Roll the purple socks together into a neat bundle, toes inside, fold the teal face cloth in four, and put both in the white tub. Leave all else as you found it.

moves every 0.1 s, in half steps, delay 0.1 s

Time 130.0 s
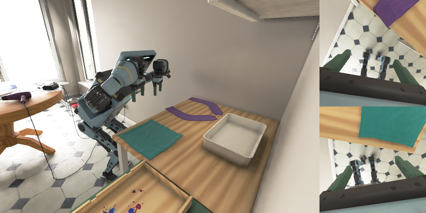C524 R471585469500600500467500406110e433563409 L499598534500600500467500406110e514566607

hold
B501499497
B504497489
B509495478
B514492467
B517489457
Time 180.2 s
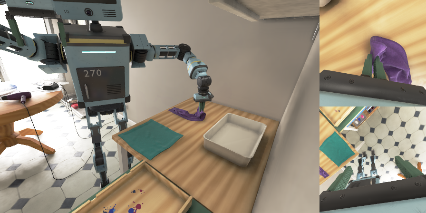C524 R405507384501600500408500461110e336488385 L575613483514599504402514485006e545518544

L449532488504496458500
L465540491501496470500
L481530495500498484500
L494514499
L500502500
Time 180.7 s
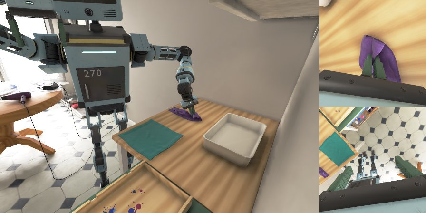C524 R405507384501600500408500461110e336488385 L564621481541591508410541483006e547524539

hold
hold
hold
L486508496
L475512494500500498515
L480508497
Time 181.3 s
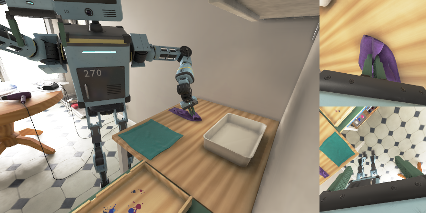C524 R405507384501600500408500461110e336488385 L562622481541591508410541483008e547525538

L492496501500498500512
L490478499499500508500
L488460498498500516504
L506450503496500530500
L527448506493502545504e482462540
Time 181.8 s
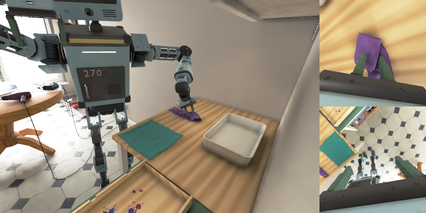C524 R405507384501600500408500461110e336488385 L559618481536593507409537483032e546522540

L545452509492504551500e485476530
L553460510490504551500e494496511
L547468509491502545500
L534478505493502535500
L518486501495502519500
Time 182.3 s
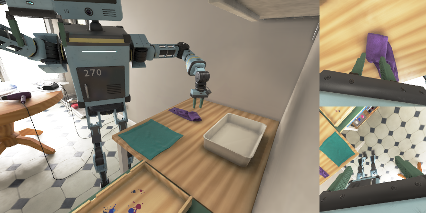C524 R405507384500600500408500461110e336488385 L571605482490600499402490485036e544518546

L504496501499502506503
hold
L500500500
hold
hold
hold
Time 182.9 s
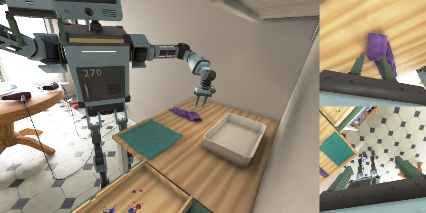C524 R405507384501600500408500461110e336488385 L572604482485599498402485486039e544518545

L500534498499494508500
L503568496497490518500
L503582496497488520500
L501580496496490516500
L494564497497494510500
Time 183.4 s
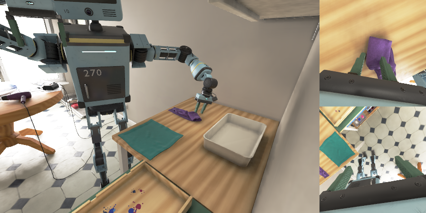C524 R405507384501600500408500461110e336488385 L573620481473596494406472479039e548525537

L492544499
L494522499
hold
hold
hold
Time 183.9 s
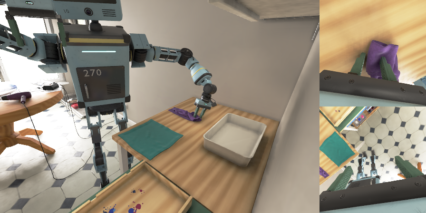C524 R405507384501600500408501461110e336488385 L572625481471596493407471478039e548527535

hold
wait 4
L498506500500500500462
L498506498
hold
hold
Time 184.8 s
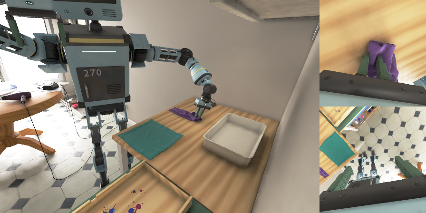C524 R404507384501600500408501461110e336488385 L571625481471595493407470478008e548527535

hold
hold
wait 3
L500504502500504498500
L493482505489522490500
L484456510479542481500
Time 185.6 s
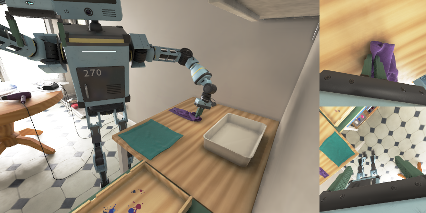C524 R405507384501600500408501461110e336488385 L571624481471596493406471481008e548527535

L473444516472558473500
L463448521470568469500
L458462522473570466500
L456476522475570462500e459454559
L456490522480570461500e463462547
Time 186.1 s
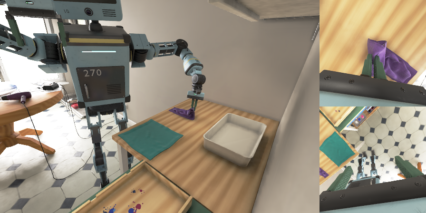C524 R405507384501600500408501461110e336488385 L563613486492597479408501540007e541513552

L458504522482568459500e468468536
L462516523486562461500e478478523
L462526523489556464500e480500525
L468532522493546469500e482516526
L475538520496536473514e487528522
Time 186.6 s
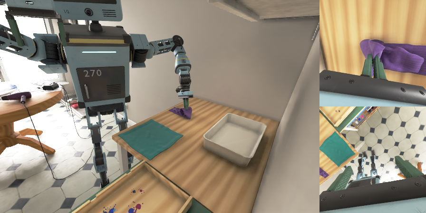C524 R405507384501600500408501461110e336488385 L552616493510593464452536580007e533506561

L482530515498524484500e492522515
L493510505499510494518e495508509
L499488508502502498500e496484501
L498470512508500501500e497462495
L496452516517498507500e498442486
